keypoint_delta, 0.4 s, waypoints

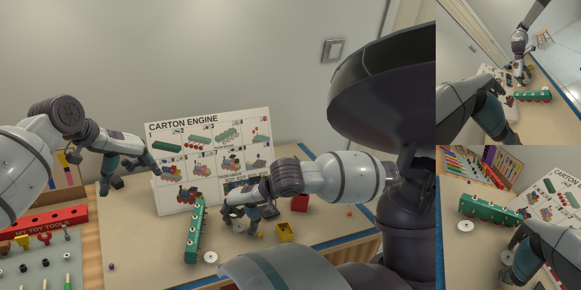R 80 794 735, 0 100 0, -86 0 51, 34, tips 21 21 153, 22 95 155, 8 54 93. L -207 566 670, 1 100 9, -85 5 -52, 85, tips 21 13 152, 22 -129 153, 8 -55 94. Base. Camera 822, 1 56 83, 100 -2 0

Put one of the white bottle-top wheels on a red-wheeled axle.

R500500500493500504507500496t500506500i500495500m500500500 L500500500517499510483501490t500484501i500512502m500500500 B500500500
